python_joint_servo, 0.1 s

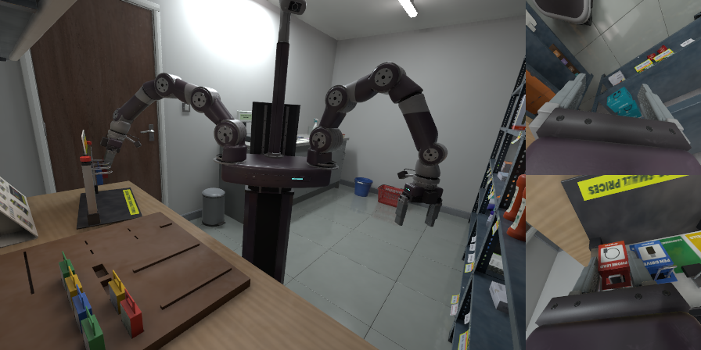R joints 108 43 19 65 26 42 -67, -49 -734 148, 21 -31 -93, 85 52 2, 51. L joints 43 15 39 95 0 31 -43, 321 431 116, 0 0 -100, 0 100 0, 94. Torso joints 770. Base. Camera 989 -123 438, -96 7 -28, 5 100 7
right.servo_j([1.887, 0.744, 0.339, 1.142, 0.459, 0.725, -1.176])
right.gripper.move(0.051)
left.servo_j([0.750, 0.253, 0.680, 1.665, 0.000, 0.545, -0.751])
left.gripper.move(0.094)
torso.move(0.770)
base.move(0.000, 0.000, 0.000)

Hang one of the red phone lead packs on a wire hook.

right.servo_j([1.867, 0.785, 0.317, 1.098, 0.446, 0.737, -1.141])
right.gripper.move(0.045)
